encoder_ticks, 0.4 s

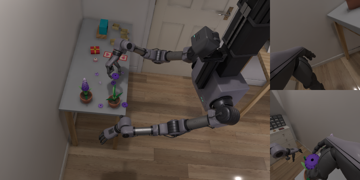R joints 27 38 102 76 -88 21, 543 -309 1041, -19 61 -77, 97 23 -6, 33, tips 15 11 124, 23 74 126, 5 44 63, -12 43 56, -28 40 51. L joints 30 -15 50 158 45 -166, 623 -3 734, 0 0 -100, -100 0 0, 96, tips 15 12 123, 26 -105 124, 5 -106 125, -16 -106 122, -40 -102 103. Torso joints 460. Base. Camera 766 695 2296, -22 -55 -80, -97 21 11
2353,2479,3205,2912,1051,2284,33,15,11,124,23,74,126,5,44,63,-12,43,56,-28,40,51,2395,1873,2617,3848,2564,158,96,15,12,123,26,-105,124,5,-106,125,-16,-106,122,-40,-102,103,460,0,0,2048

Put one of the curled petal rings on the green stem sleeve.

2414,2360,3167,2854,951,2227,18,16,23,123,22,62,123,5,44,63,-12,43,56,-27,40,51,2396,1873,2616,3848,2564,158,96,15,12,123,26,-105,124,5,-106,125,-16,-106,122,-40,-102,103,460,0,0,2048
